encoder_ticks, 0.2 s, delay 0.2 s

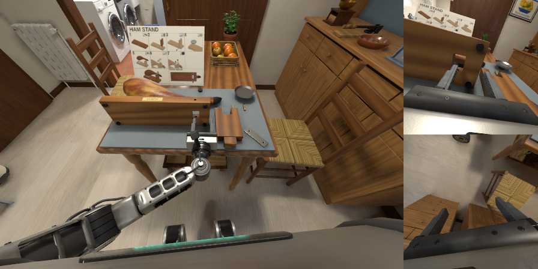R joints 93 122 -78 106 92 -105 -131, 171 -580 1018, 0 0 -100, 91 42 0, 109. L joints 19 6 -65 85 -70 -56 -87, 496 -46 843, 99 -13 -2, -13 -99 2, 59. Torso joints 402. Base. Head -5 53. Camera 114 -7 1267, 60 -5 -80, -9 -100 0
3112,3435,1161,3252,3100,853,560,109,2264,2116,1303,3017,1248,1413,1058,59,402,0,0,2048,1990,2651

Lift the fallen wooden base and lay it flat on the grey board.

3112,3435,1160,3253,3100,855,560,109,2273,2312,1359,3270,1606,1533,989,72,403,0,0,2048,1990,2651
